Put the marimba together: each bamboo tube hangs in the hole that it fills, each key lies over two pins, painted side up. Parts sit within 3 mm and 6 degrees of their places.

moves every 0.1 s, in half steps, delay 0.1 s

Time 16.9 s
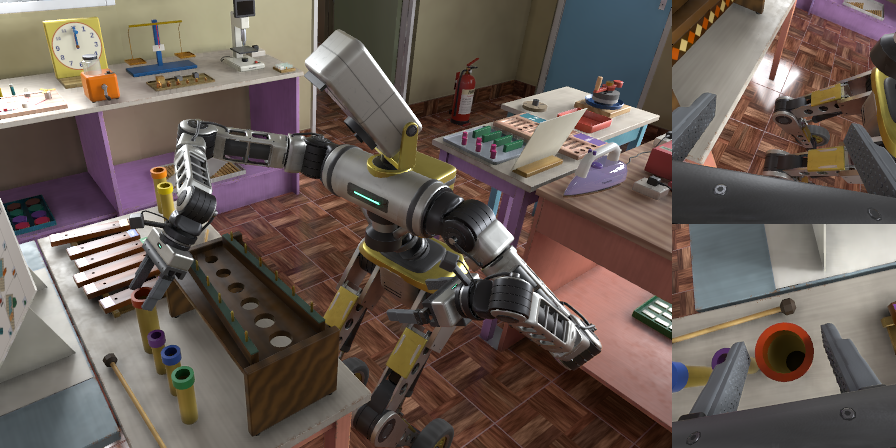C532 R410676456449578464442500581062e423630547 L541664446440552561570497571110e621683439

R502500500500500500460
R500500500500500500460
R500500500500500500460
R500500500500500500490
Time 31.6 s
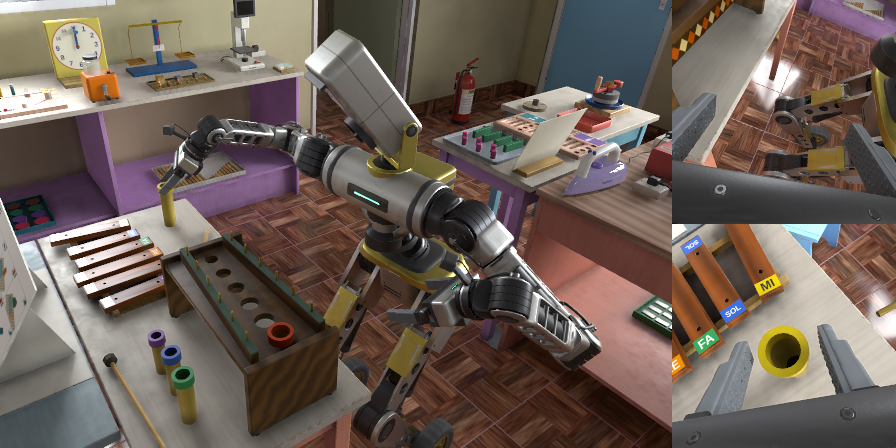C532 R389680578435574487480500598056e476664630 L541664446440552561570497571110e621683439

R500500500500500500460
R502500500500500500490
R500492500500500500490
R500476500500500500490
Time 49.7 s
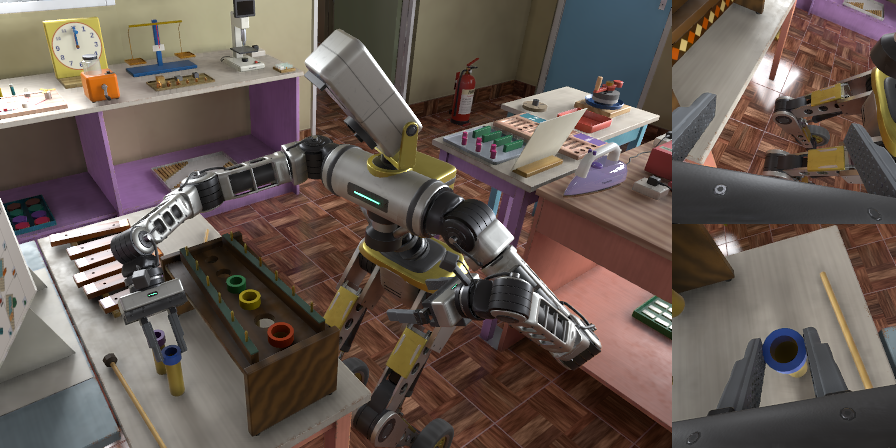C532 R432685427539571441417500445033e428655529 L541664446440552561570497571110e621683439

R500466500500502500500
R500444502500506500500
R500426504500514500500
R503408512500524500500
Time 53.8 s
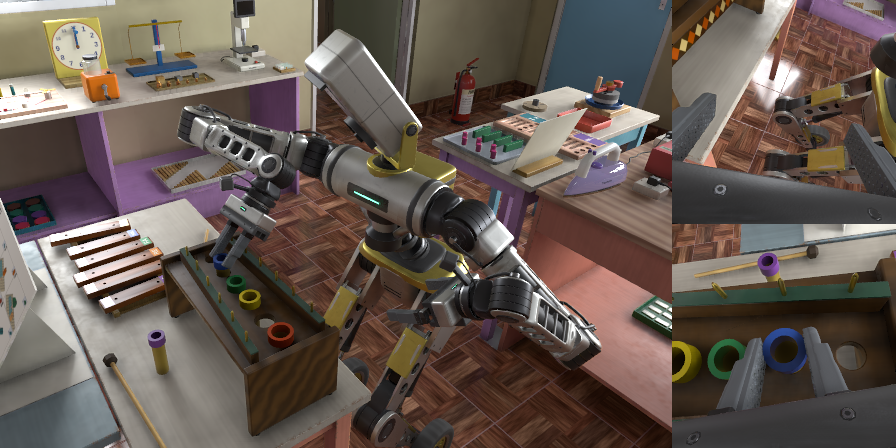C532 R447666472449571452431500572033e424623550 L541664446440552561570497571110e621683439

hold
R500504500
hold
hold
R498502500500500500515
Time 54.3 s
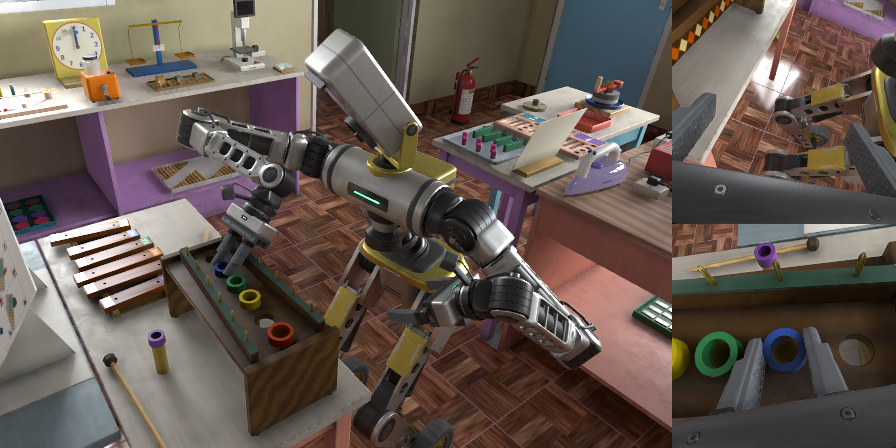C532 R447669472449571451431500572033e424624549 L541664446440552561570497571110e621683439

hold
hold
hold
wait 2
R502480500
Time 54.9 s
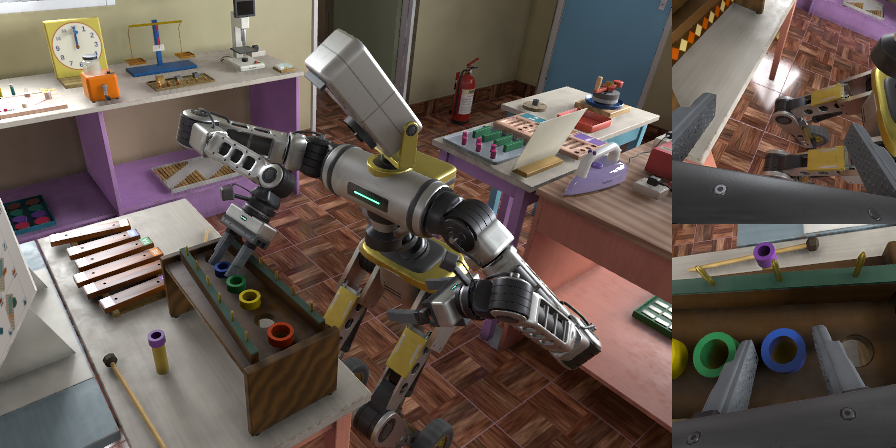C532 R447669472449571451431500572048e424625549 L541664446440552561570497571110e621683439

R500462498500496500500
R493454489502484502500
R483458478502474500500
R478470470502468500500
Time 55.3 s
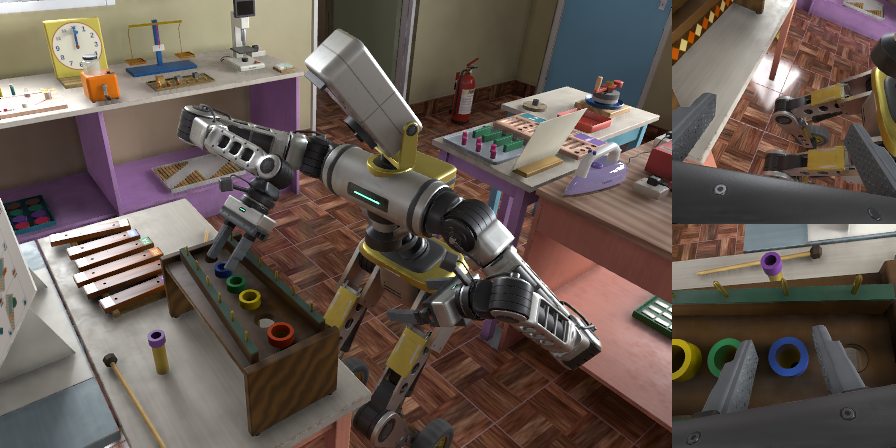C532 R446662470452571448426499567048e424623554 L541664446440552561570497571110e621683439

R476482467502464500500
R476492467504464500500
R474496467504464500500
R474498467502464500500e498510516
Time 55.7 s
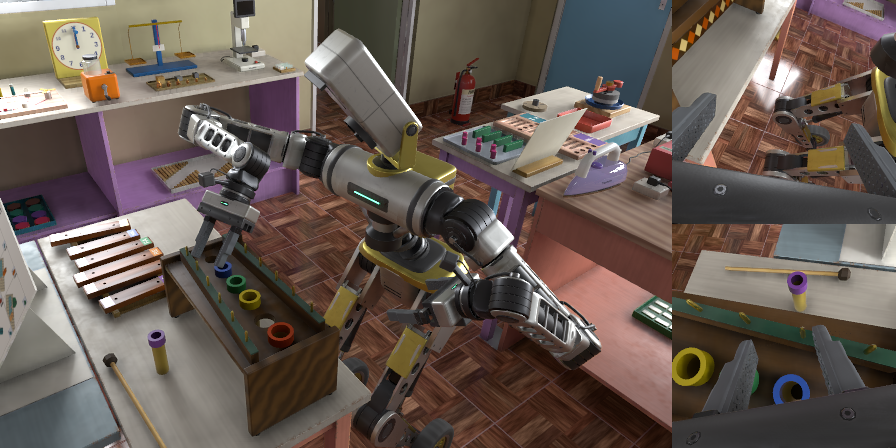C532 R441658463467573440411498546048e423626559 L541664446440552561570497571110e621683439

R474498467502464500500e497512510
R476500467502464500500e496516502
R474504467502464500500e496518497
R474506469502464500500
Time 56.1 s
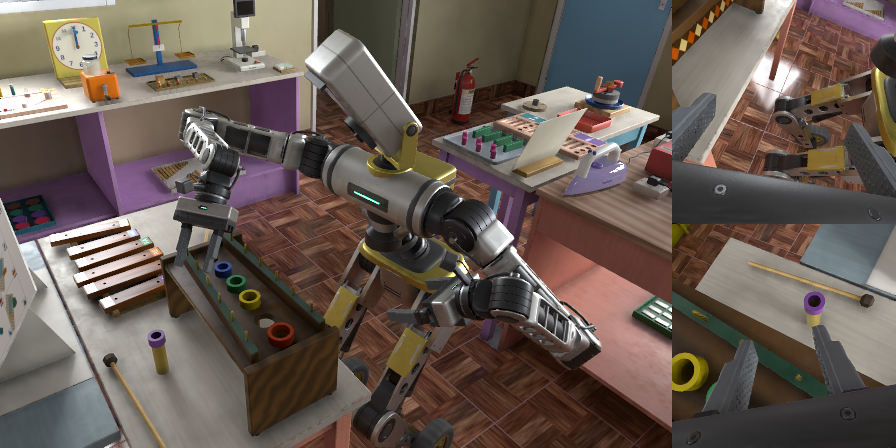C532 R435658456485574435402498521048e422629560 L541664446440552561570497571110e621683439

R474508469502464502500
R476512469502464502500
R476514469502464500500
R476518471502464500500
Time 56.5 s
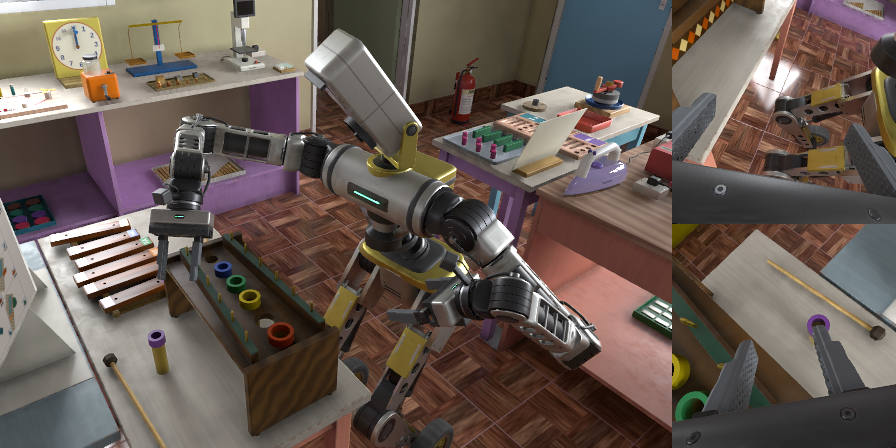C532 R430660449502575434400498495048e421633555 L541664446440552561570497571110e621683439

R476524473504464501500
R477530475504464501500
R479536474502466500500
R479540476502466500500
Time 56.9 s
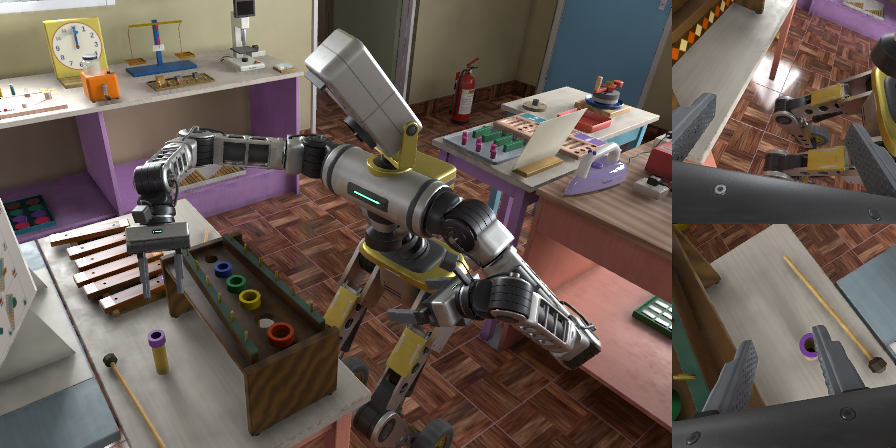C532 R425666444519577439405499469048e422638546 L541664446440552561570497571110e621683439

R481544480502466502500
R488544485502470500500
R493540493500478500500
R496524497500488500500
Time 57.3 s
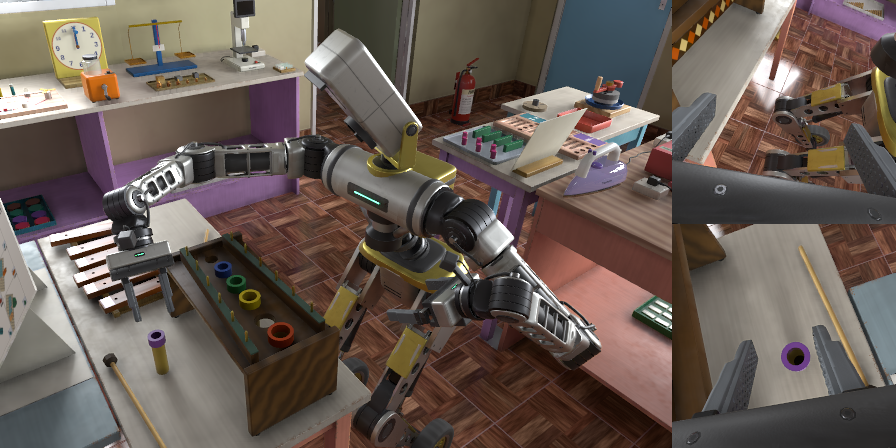C532 R422675440533578446414500448048e424644537 L541664446440552561570497571110e621683439

hold
hold
hold
R500518502500500502500
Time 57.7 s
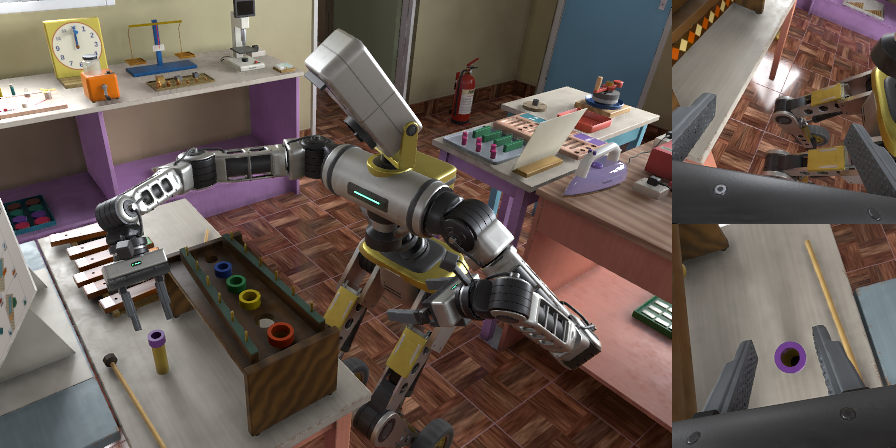C532 R421677440534578447416500445048e424644537 L541664446440552561570497571110e621683439

R500536502
R498542502
R498534500
R500528502
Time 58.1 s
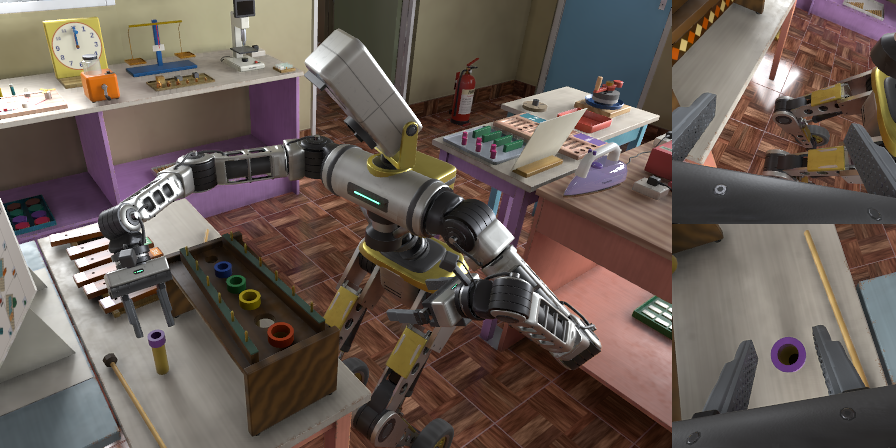C532 R421684440534578447416500445048e424648537 L541664446440552561570497571110e621683439

R500524500
R500516500
hold
hold
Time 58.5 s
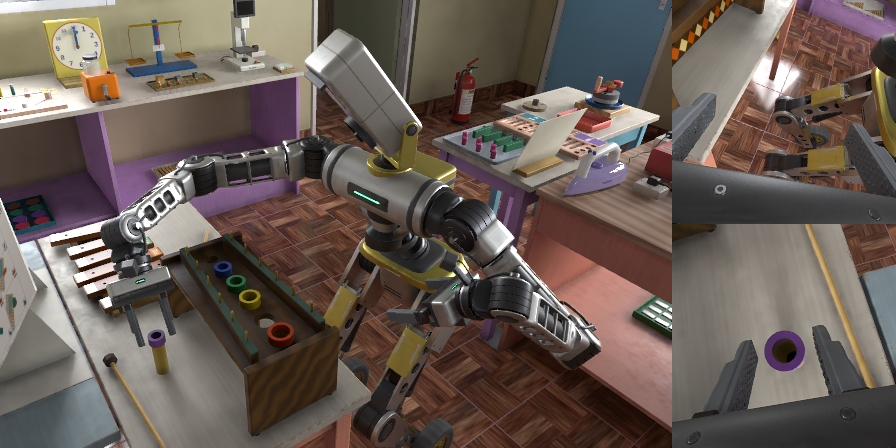C532 R421688440534578447416500445048e424649538 L541664446440552561570497571110e621683439

hold
R500498500500502500460
R500498500500502500460
R500500500500500500466
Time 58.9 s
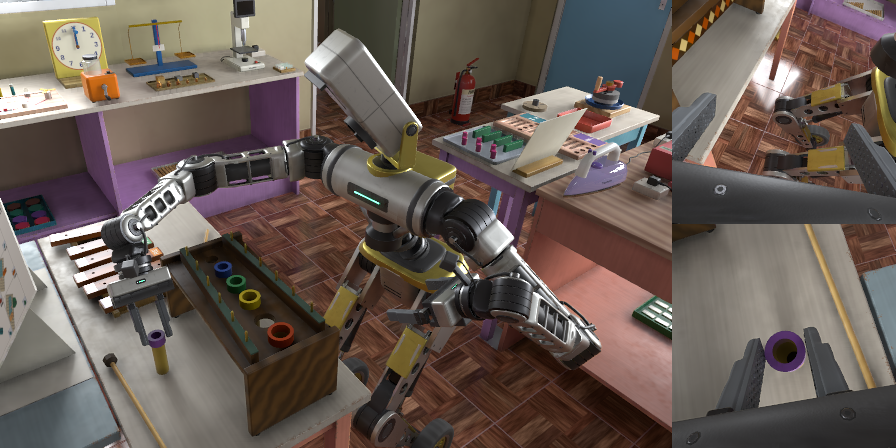C532 R421688440533578447416500446031e424649538 L541664446440552561570497571110e621683439

hold
R500492500
R500476500
R500456502
R502438504
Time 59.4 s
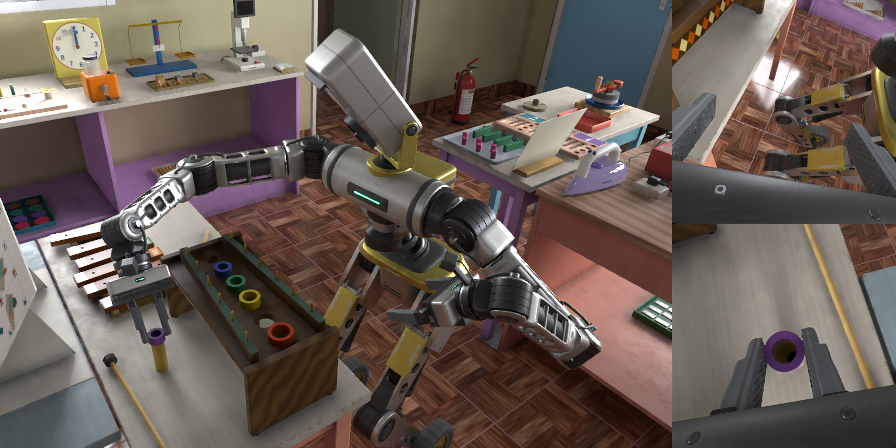C532 R421684440534578447416500446031e424647538 L541664446440552561570497571110e621683439

R505420509500502500500
R508404515500504500500
R511398523500504500500e498446520
R514398529500504500500
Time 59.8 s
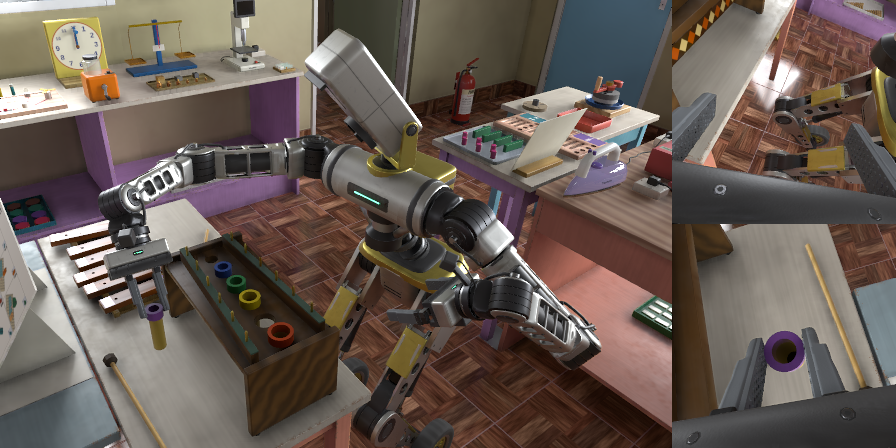C532 R422666442532578446415499447031e423638540 L541664446440552561570497571110e621683439

R514400534500504500500
R517402538500504500500
R522410546500506500500
R527418555500506500500
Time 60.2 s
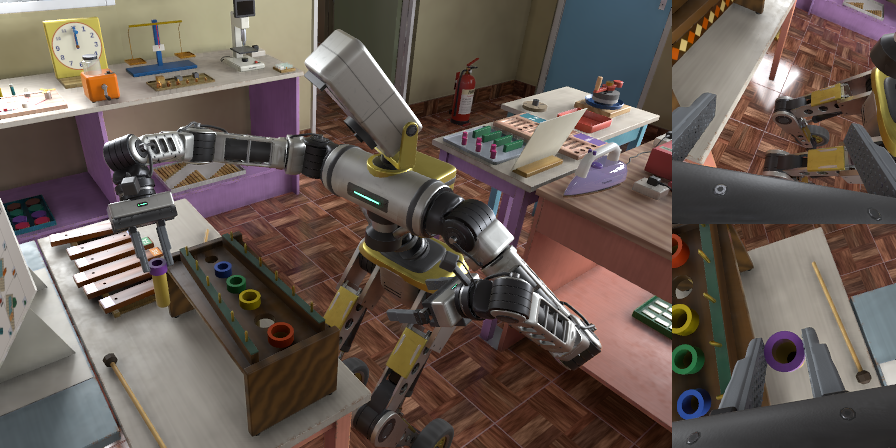C532 R426645450530578445413499451031e424629547 L541664446440552561570497571110e621683439

R533438570502506498500
R539466584502506498500
R542492594500506500500
R544508595500506500500
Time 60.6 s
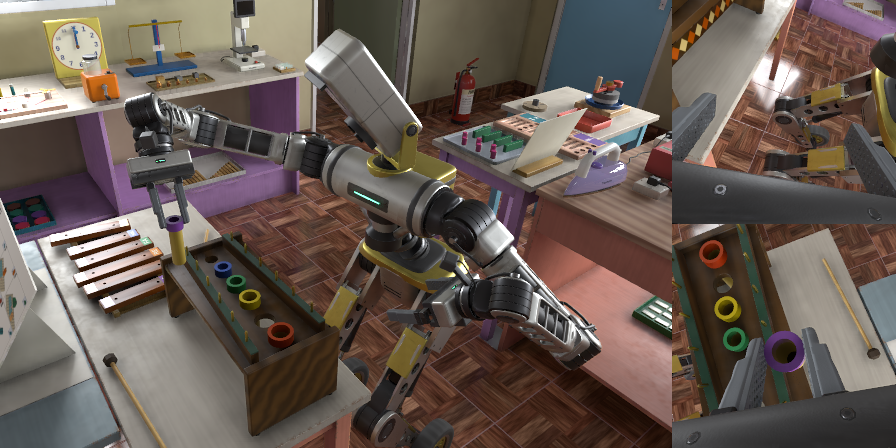C532 R433634466528578444411499455031e423627562 L541664446440552561570497571110e621683439

R541526584500506498500e505520590
R530548563502506498500e508524578
R517558540
R508552517
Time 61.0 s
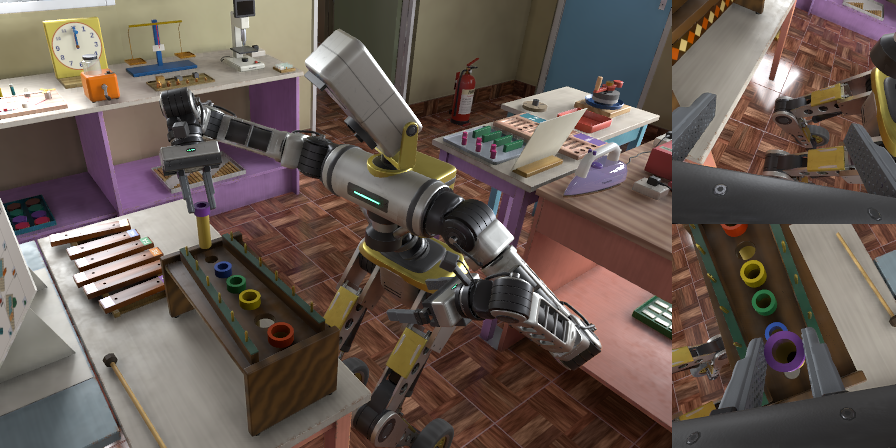C532 R441641482525578443409500459031e424632579 L541664446440552561570497571110e621683439

R502534504500500500500
R500514500
hold
hold
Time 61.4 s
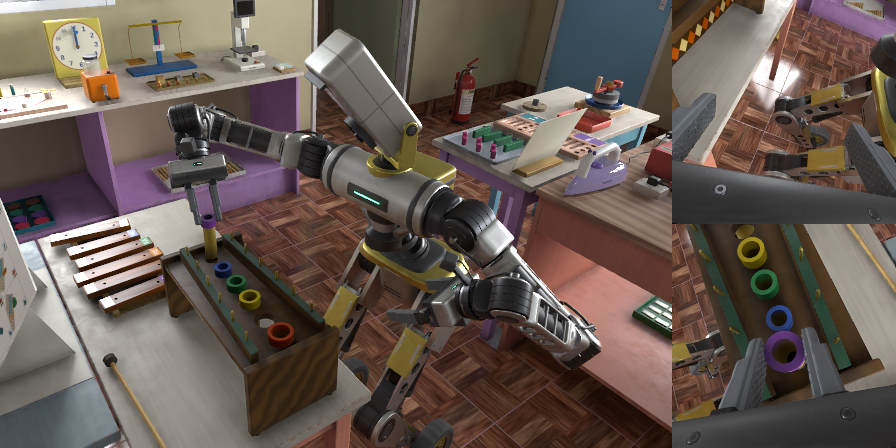C532 R441647483525578443409500460031e424634580 L541664446440552561570497571110e621683439

R498508498
R496514499
R498518498
R500518500
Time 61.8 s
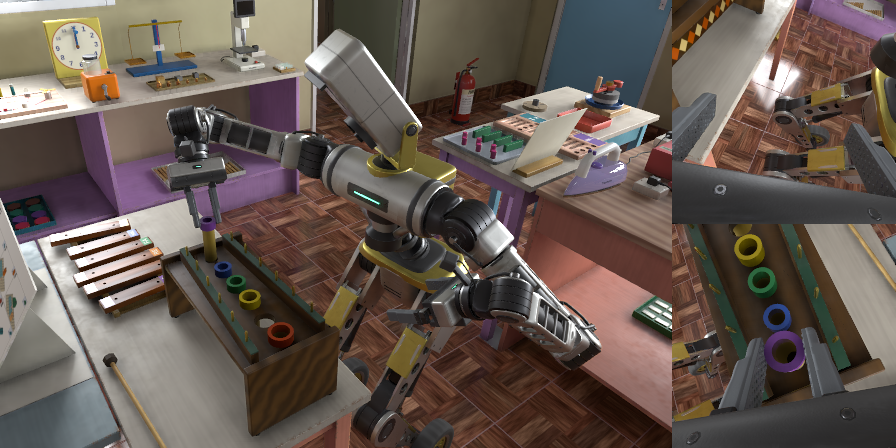C532 R441650483525578443409500459031e424635581 L541664446440552561570497571110e621683439

R500522500
R500528500
R500544500
R498558500
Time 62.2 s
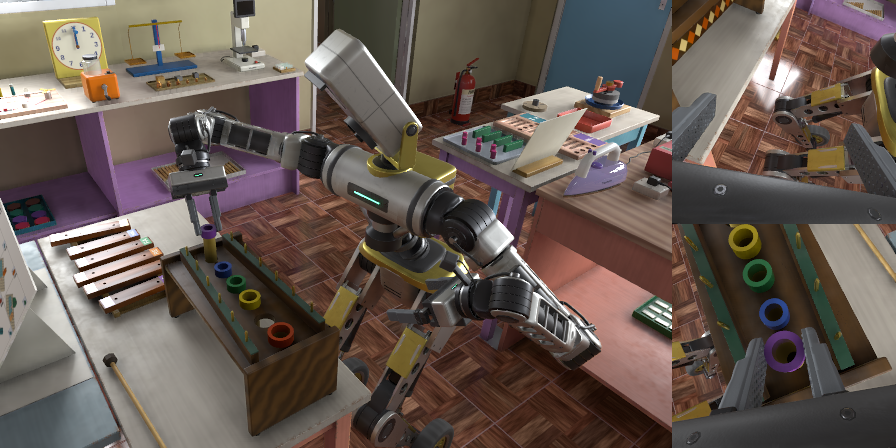C532 R441656483525578443409500460031e424637582 L541664446440552561570497571110e621683439

R498562500
R500558500
R500544500
R500528500
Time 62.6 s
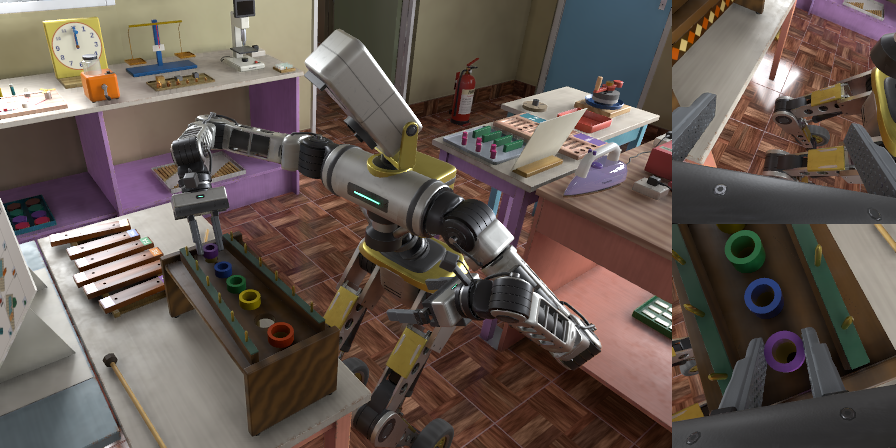C532 R441668483525578443409500460031e425641585 L541664446440552561570497571110e621683439

R500512500
hold
hold
R500502500500500500514
hold
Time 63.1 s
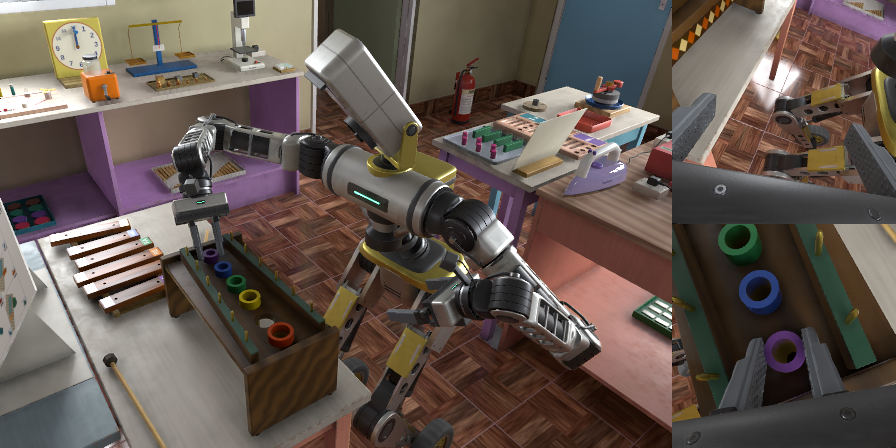C532 R441669483525578442409500460031e425642585 L541664446440552561570497571110e621683439

hold
R500500500
hold
hold
R500484500
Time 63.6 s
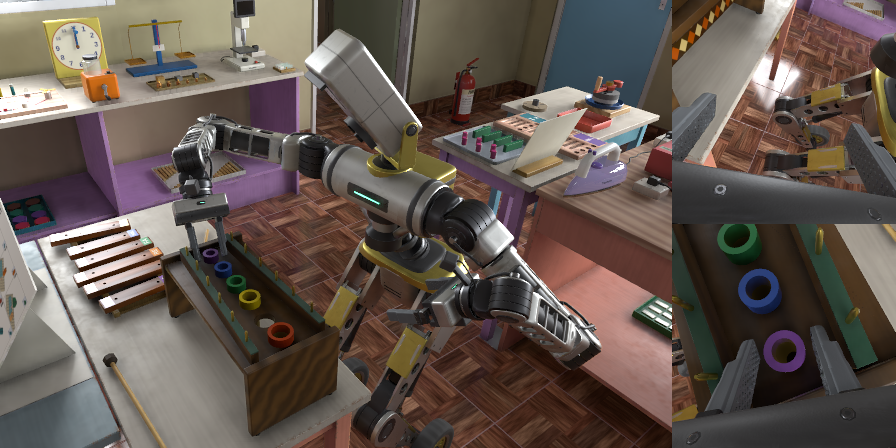C532 R441670483525578442409500460045e425642585 L541664446440552561570497571110e621683439

R500464500
R500442500e499476490
R500426502502498500500
R498416512504496501500
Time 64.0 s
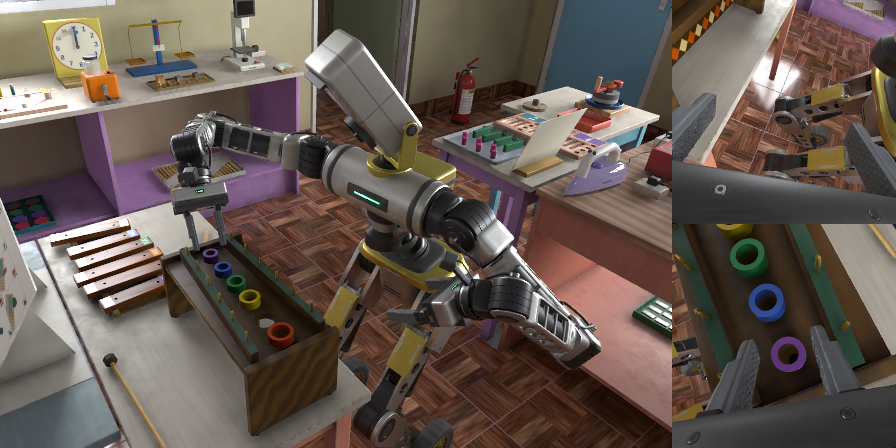C532 R441658483525578443409500459045e424638583 L541664446440552561570497571110e621683439

R496418529506494503500
R492428549513488508500
R492440563520482512500
R490448566522480511500
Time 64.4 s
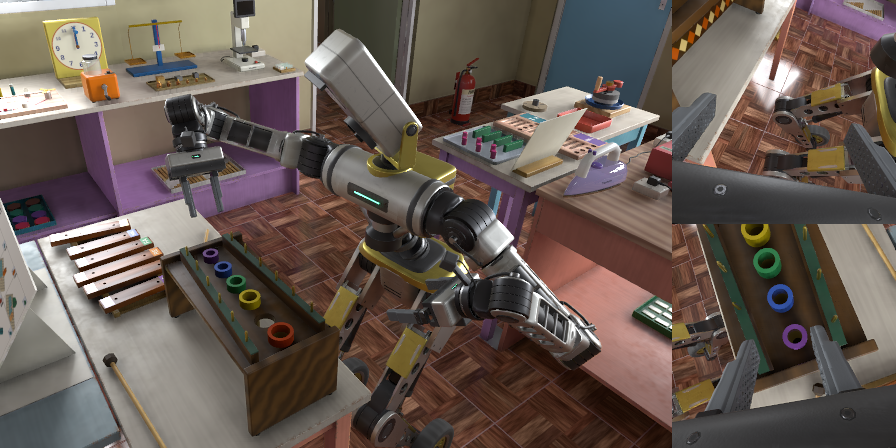C532 R439643493525584452412499452045e425632582 L541664446440552561570497571110e621683439

R490454564519482510500
R490464550515486508500
R494476535511490507500
R498490516
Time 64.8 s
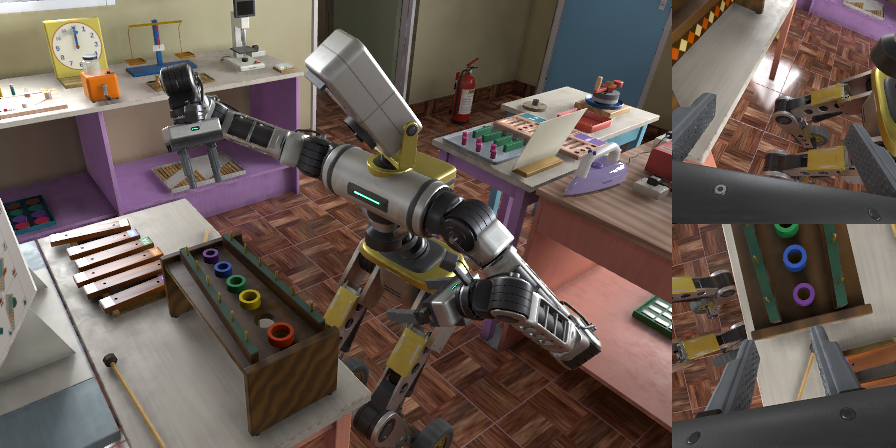C532 R437635503524590465418500443045e425628581 L541664446440552561570497571110e621683439

R499498506
hold
hold
hold
B499500504
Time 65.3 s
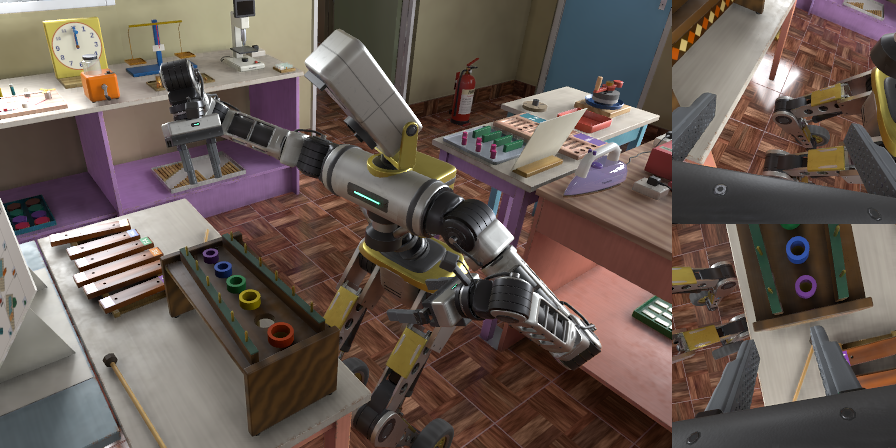C532 R437634504524591465418500442045e425628581 L541664446440552561570497571110e621683439

B499500510
B498500518
B496500526
R502500498 L502500500 B495500534
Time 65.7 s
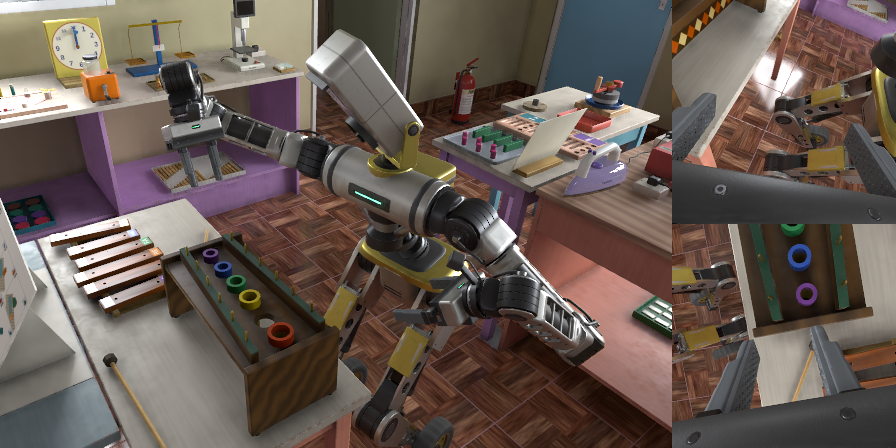C532 R439635500526591467421500438045e424628576 L545664447437552558566497575110e626683443

B494500542
B494500548
B493499554
R500500500500498500500 B492499560
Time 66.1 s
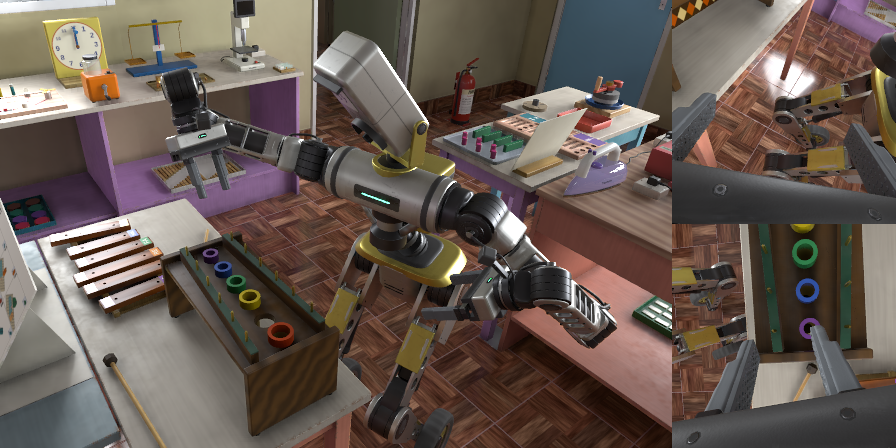C532 R446634487530591471431500428045e420628560 L559664450430552549555497583110e639683458

B491499565
B490500570
B490500574
B489499578
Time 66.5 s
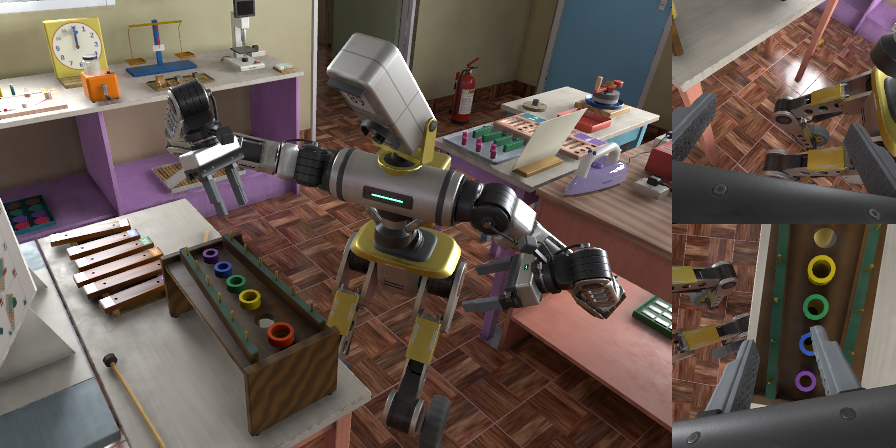C532 R460634471536591478448500415045e419628538 L578664458421552533537497593110e655683482

B489499581
R500500500 B489499583
L502500500 B489499584
B488499585
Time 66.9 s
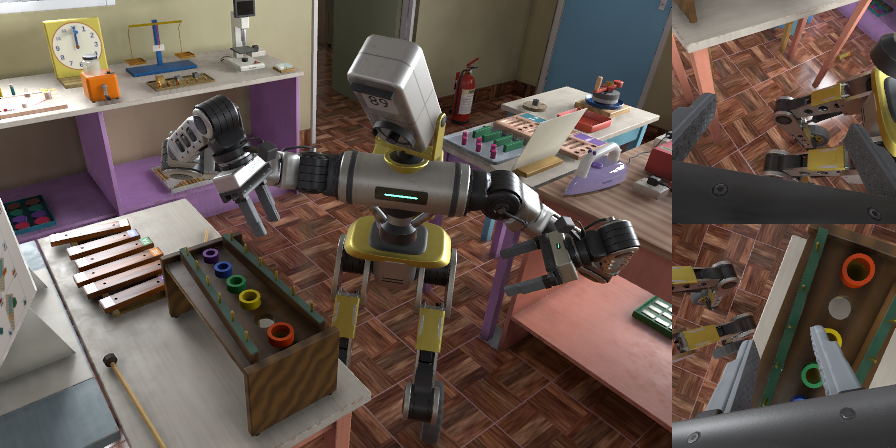C532 R480635456540591487470500405045e424628511 L597664472416552513513497599110e666683515

B488499585
B488499584
B489499583
B489499581
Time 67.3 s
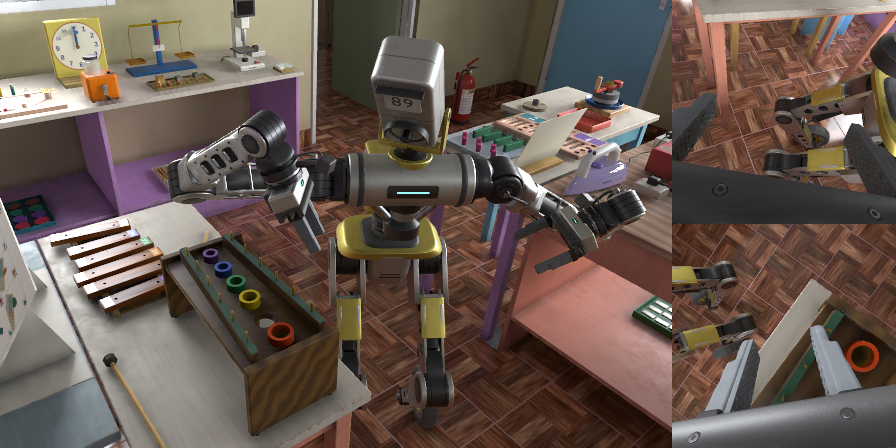C532 R503635447542591498495500400045e436628486 L613664492415552492488497599110e669683550

B490499578
B490500574
B491500569
B491500565
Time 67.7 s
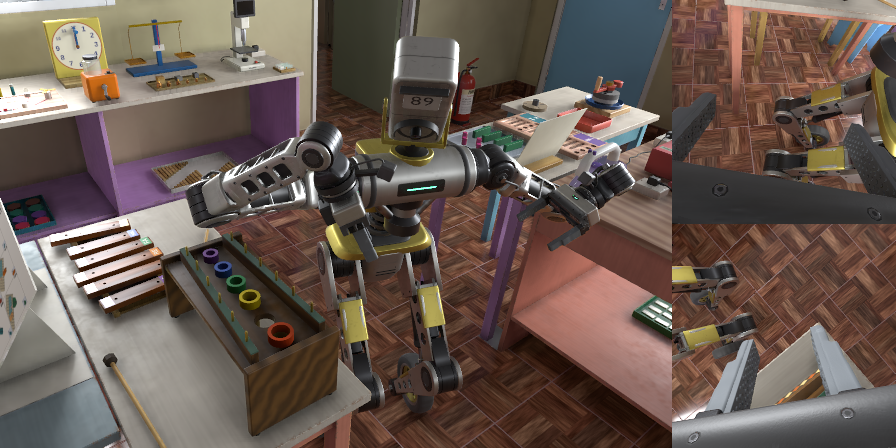C532 R525635444542591507517500401045e451628466 L622664512419552473466497594110e664683580

B492499560
B492499554
B493500547
L498500498 B495500540
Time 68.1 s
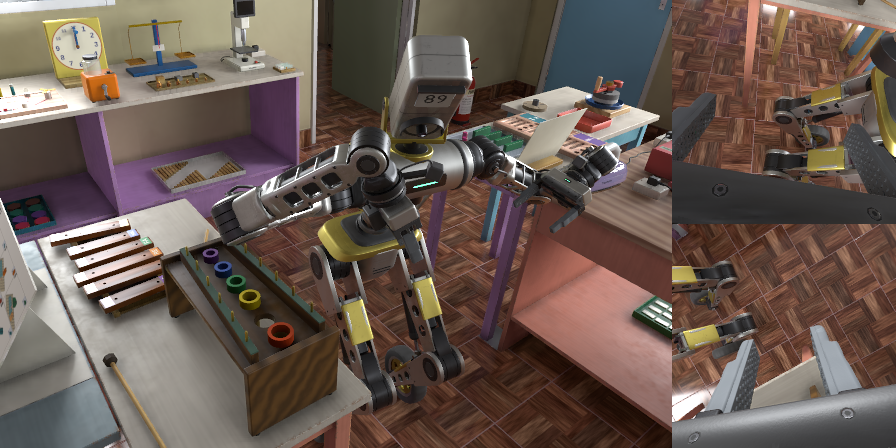C532 R541635444540591514533500406045e464628455 L626664527425552460452497587110e656683602

B496500533
R498500498 B497500526
B497500518
B498500510
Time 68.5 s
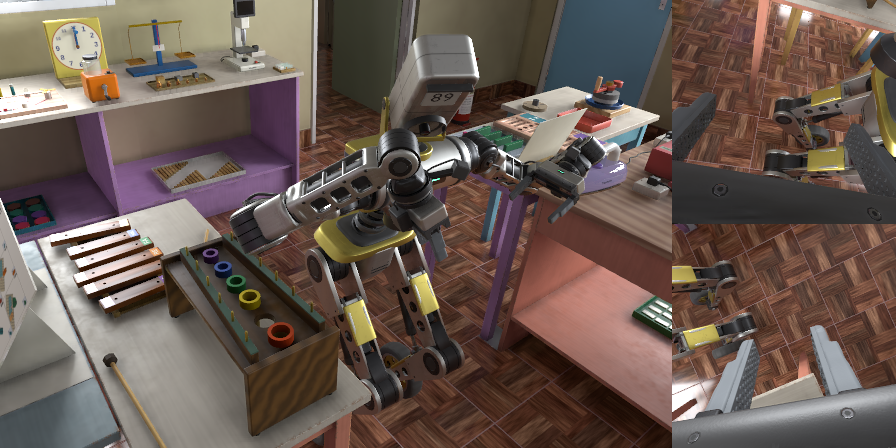C532 R549634446539591517540500408045e472628450 L627664535428552454445497583110e651683612

R498500500500502500500
B497500501
B492500501
B487500502
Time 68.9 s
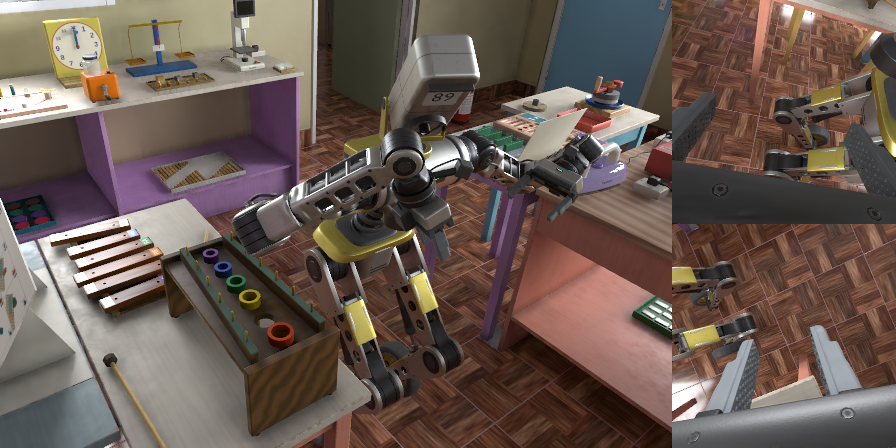C532 R549635447539591517540500408045e472628451 L626664537428552454444497583110e650683614

B482500503
B477500504
L500500500 B472500505
B468500505
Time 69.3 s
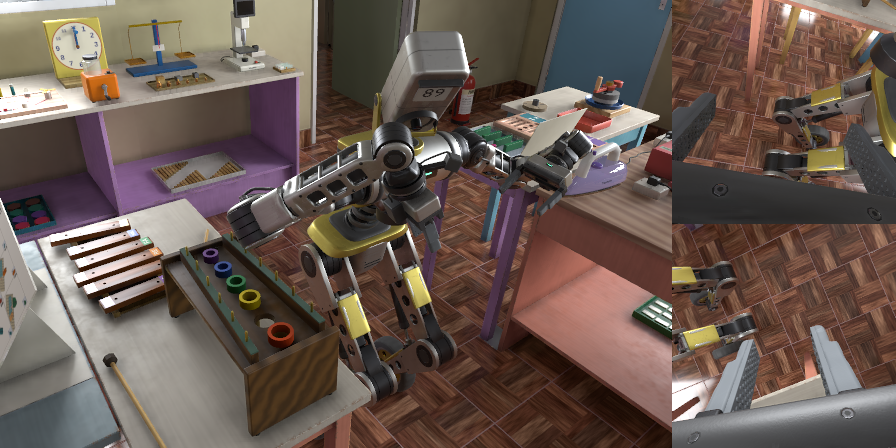C532 R545634455538591517541500409045e468628458 L621664545429552453443497582110e644683623

B464500505
B459499506
B455499507
B451500508
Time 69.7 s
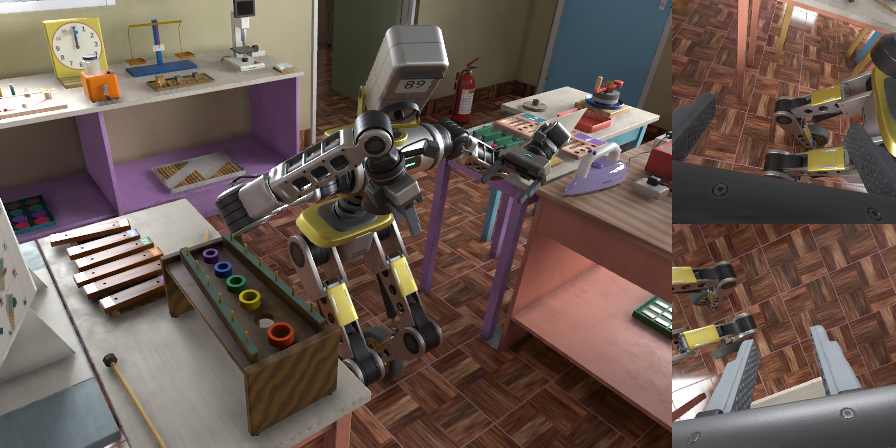C532 R537634469538591518543500410045e460628470 L612664561430552452442497581110e633683639

B448500508
B445500509
B441499509
B438499510
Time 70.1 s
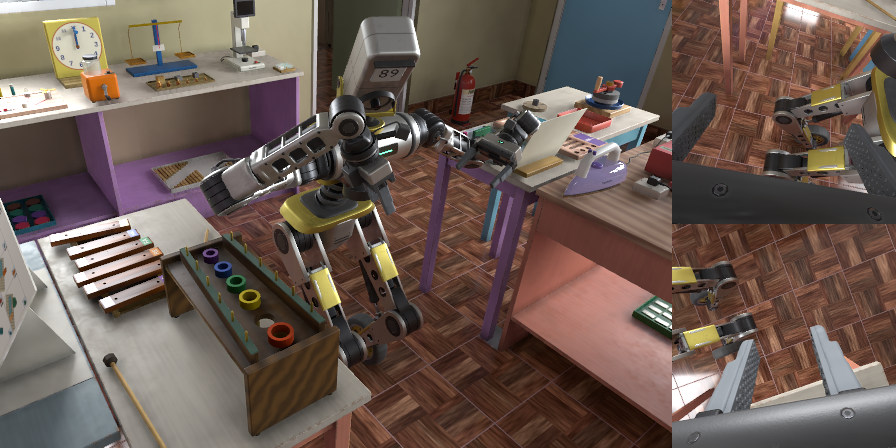C532 R526635488538591519545500411045e449628487 L599664582431552450440497580110e618683660

B435499510
B433500511
B430500511
B429499511
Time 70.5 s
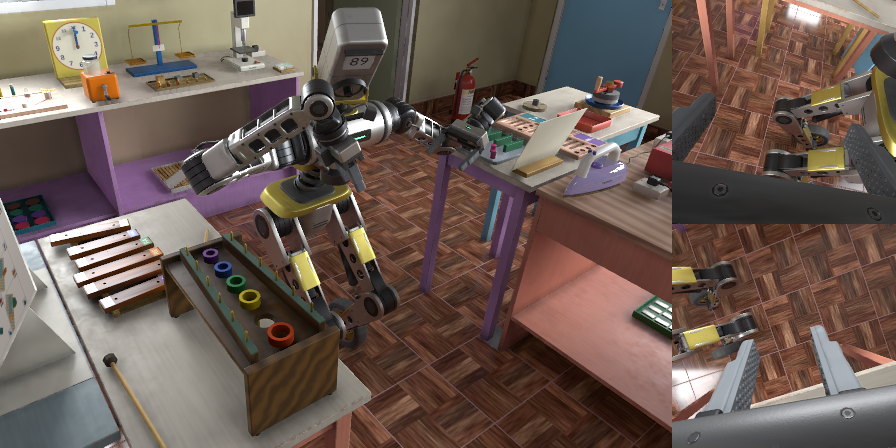C532 R512634511537591520548500412045e435628508 L582664607433552448437497578110e598683686

B427499511
B426499511
B424499512
B424499512
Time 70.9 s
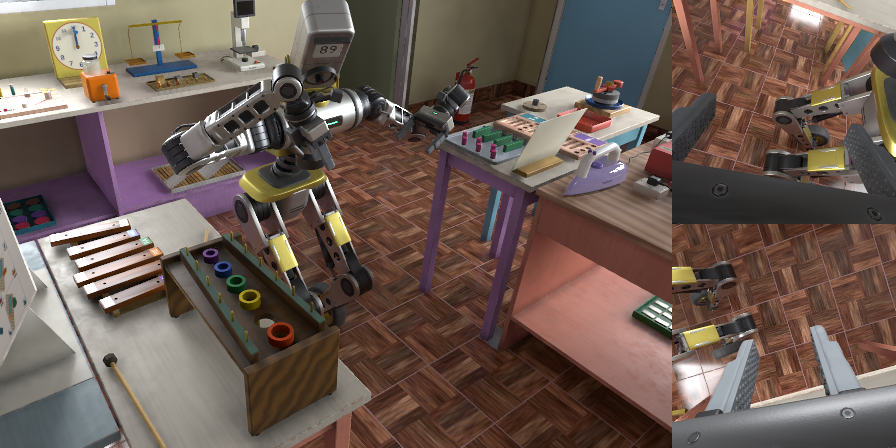C532 R496634536536591521551500414045e418628530 L562664634434552445435497576110e576683714

B423499512
B423499512
B424499512
B425500512
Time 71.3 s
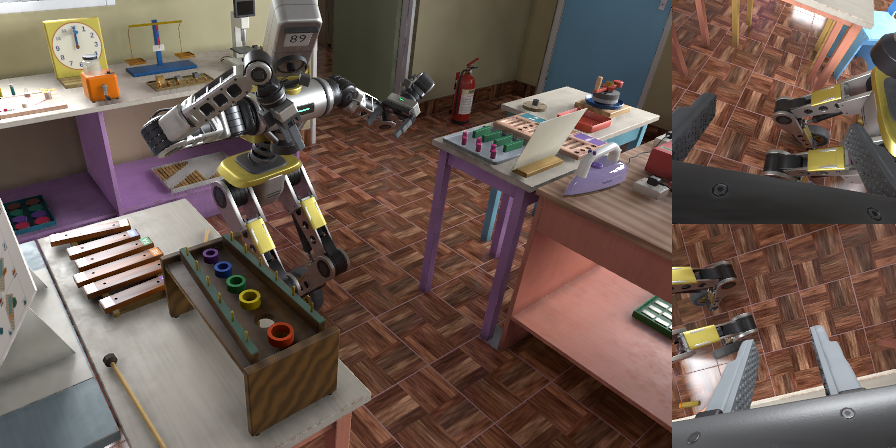C532 R477634561536591523554500416045e400628553 L540664662436552443432497573110e551683742

B425500512
B426499511
B427499511
B429499511
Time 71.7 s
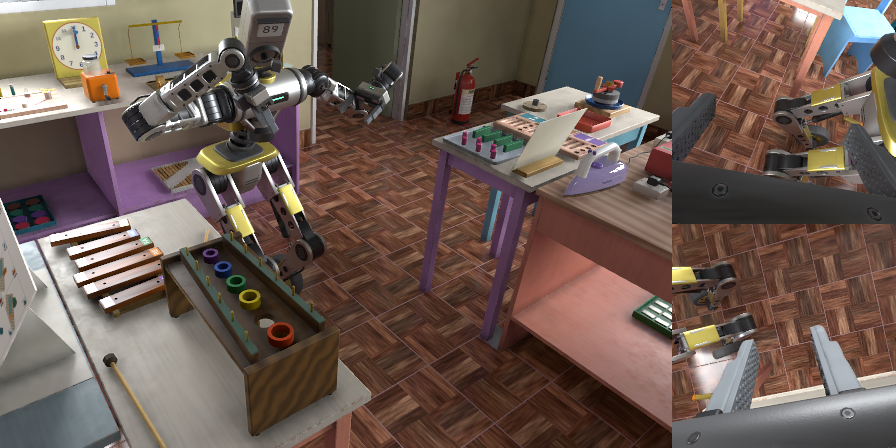C532 R459634585535591524557500418045e383628574 L518664688438552441429497571110e527683768

B431499511
B434499510
B437500510
B439500510
